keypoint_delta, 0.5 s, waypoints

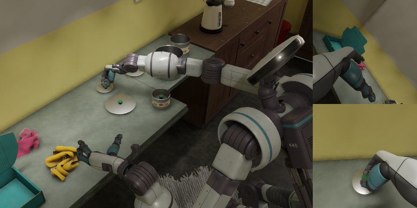R -304 1174 1584, -44 87 -22, -49 -3 87, 5, tips 22 40 152, 24 77 153, 9 54 84. L -206 892 847, -21 20 96, 97 -6 22, 119, tips 21 13 152, 30 -130 154, 6 -130 154. Base. Camera 1205, 0 64 77, 100 0 0

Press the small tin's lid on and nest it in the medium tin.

R499465499500500506504500498t500506499i500494499m500502494 L500500500 B501500500
